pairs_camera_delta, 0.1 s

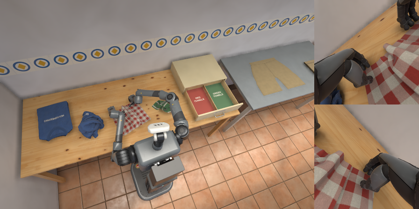R -257 -19 1786, -9 49 87, -54 -76 37, 28, tips 17 25 123, 26 69 125, 6 69 125, -15 69 121. L -422 86 1711, -9 47 88, 47 80 -38, 28, tips 17 -25 123, 26 -69 124, 6 -69 125, -15 -70 121. Base. Camera 2379, 8 -49 -87

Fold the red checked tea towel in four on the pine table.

R: position x=+0 y=+1 z=+4 rotation rx=+0.1 ry=+0.1 rz=+0.0 grip=-9 thumb thumb_x=+0 thumb_y=+5 thumb_z=+0 index index_x=-1 index_y=-5 index_z=+0 middle middle_x=+0 middle_y=-5 middle_z=+0 ring ring_x=+0 ring_y=-4 ring_z=+0 | L: position x=-2 y=+2 z=+4 rotation rx=-0.1 ry=+0.0 rz=+0.0 grip=-8 thumb thumb_x=+0 thumb_y=-4 thumb_z=+0 index index_x=+0 index_y=+4 index_z=+0 middle middle_x=+0 middle_y=+5 middle_z=+0 ring ring_x=+0 ring_y=+5 ring_z=+0
